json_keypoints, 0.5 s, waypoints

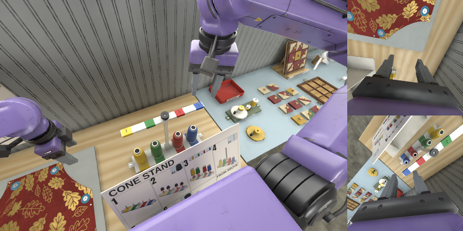R 339 -226 364, 0 0 -100, 52 86 0, 42. L 430 208 171, 0 0 -100, 100 0 0, 59. Base. Head -25 54. Camera 116 -31 635, 53 -25 -81, -42 -91 0
{"right": {"points": [338.8, -226.0, 483.6, 322.8, -252.6, 363.6, 354.9, -199.6, 363.6]}, "left": {"points": [430.1, 207.7, 291.5, 469.6, 207.9, 171.4, 390.1, 208.1, 171.5]}, "base": [0.0, 0.0, 0.000], "head": [-0.436, 0.942]}

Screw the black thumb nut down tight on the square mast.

{"done": true}
